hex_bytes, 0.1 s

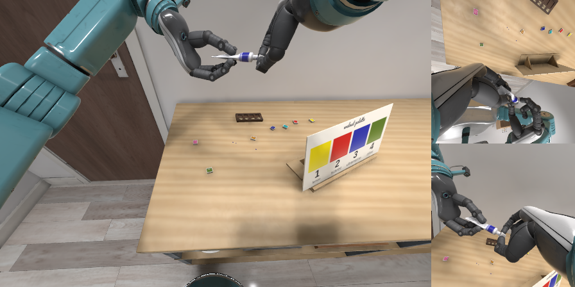R 83 96 295, -29 90 33, 28 -25 93, 1, tips 18 35 106, 19 57 108, 6 45 63. L 26 91 314, 91 -5 -41, 6 -97 25, 3, tips 15 -36 124, 24 -54 125, 7 -54 125. Base. Head 3 47. Camera 1201, 0 73 68, 100 0 0

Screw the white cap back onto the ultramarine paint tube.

800800800800800800FFF800800800800800800800800800806807804800800800FFF800800800800800800800800800800800800800800
